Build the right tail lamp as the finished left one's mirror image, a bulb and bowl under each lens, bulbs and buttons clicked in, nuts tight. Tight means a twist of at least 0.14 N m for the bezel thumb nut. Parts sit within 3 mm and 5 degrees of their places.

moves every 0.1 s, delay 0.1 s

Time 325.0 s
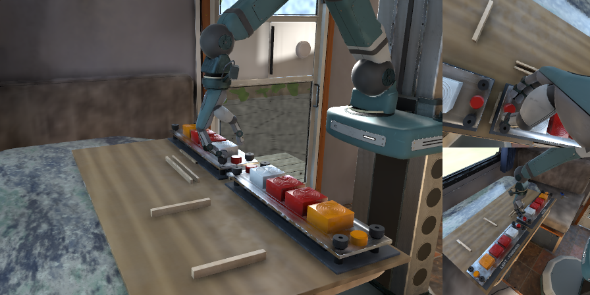C518 R506569474559580496420559505031t516523624i524569625m506569625e566466515

R498506494500561499500i502510502m501510503
R497506495500561499500
R496506495500560499500
R496506496500560499500i502511501
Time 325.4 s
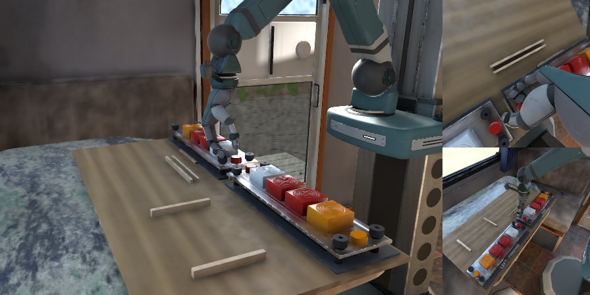C518 R504569471536580452451560563031t516524624i524569625m506569625e568464516

R495506497500561499500
R494506498500561499500m500510502
R494506499500561499500
R494507501500561499500
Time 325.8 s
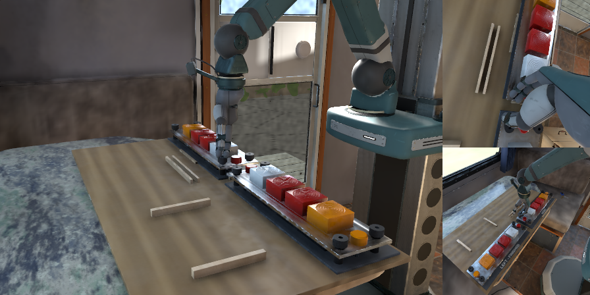C518 R501569469488580441515560578032t516524624i524570625m506570625e570463516

R495506502500558500500
R498501502500537500500m501510503
R500496501500512500500
R502497500500480500500
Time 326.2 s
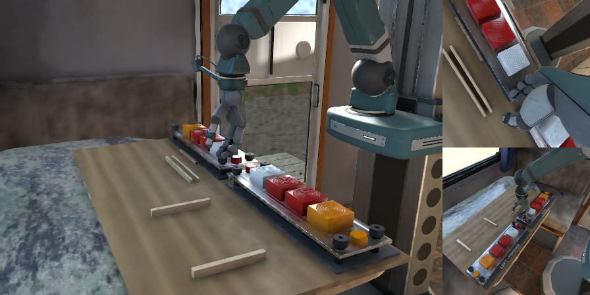C518 R498568471455580460559560553035t516524624i524573626m507573626e570463514

R503499499500455500500i501505501m500505501
R504501499500442500500i500501501m500501500
R505501499500439500500i500499500m500500499
R505501499500439500500i500497500m500498499
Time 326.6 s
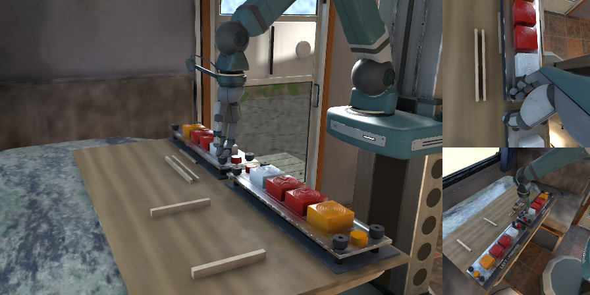C518 R500567470487580441518560578039t515523624i525578627m507578628e571463516

R504501500500439500500i500497499m500494498
R504501502500440500500i499496499m499494498
R504501503500440500500i499495499
R504500503500440500500m500498500
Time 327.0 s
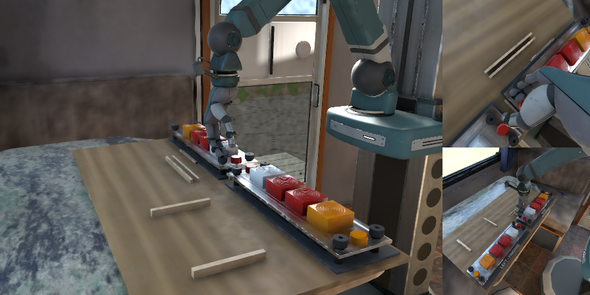C518 R504568470536580452453560564035t515523624i525574626m506572625e569463516

R503500504500440500500m500499500
R502500505500440500500
R501500505500440500500
R500500505500440501500
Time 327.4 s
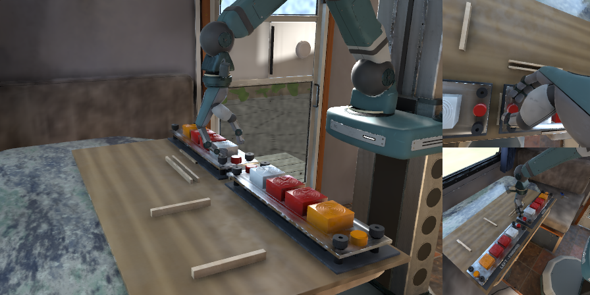C518 R506568474560580495421561506032t515523624i524571625m506571625e566465515

R499500505500440500500
R497500504500440500500
R497500504500439500500
R497500503500440500500
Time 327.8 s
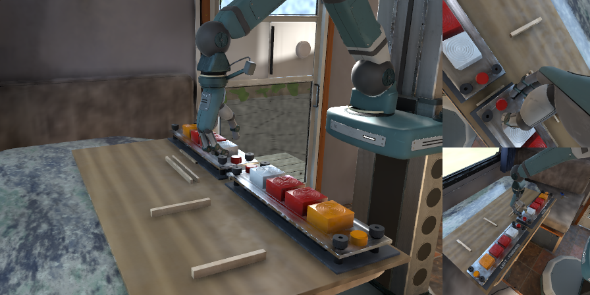C518 R505568477543580542443560444032t515523624i524571625m506571625e564467513

R496500502500439500500
R495500501500440500500
R495500501500440500500
R496500500500440500500
